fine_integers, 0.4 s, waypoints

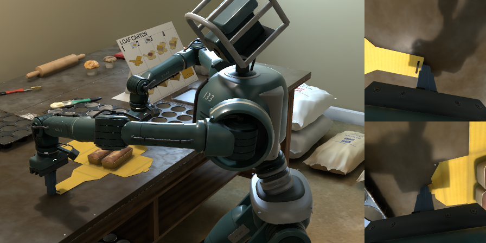R 350 -341 13, -4 -8 -100, 52 85 -9, 0. L 581 48 16, 1 1 -100, 51 86 1, 0. Base. Camera 142 1537 851, 3 -93 -38, -100 -4 0
34983,-34080,1274,-8450,-30058,1376,0,58132,4843,1572,8340,30210,182,0,0,0,0

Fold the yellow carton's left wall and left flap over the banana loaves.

35074,-33943,1084,-8463,-30088,1271,0,57659,3946,5540,8389,30228,40,31,-5,0,1
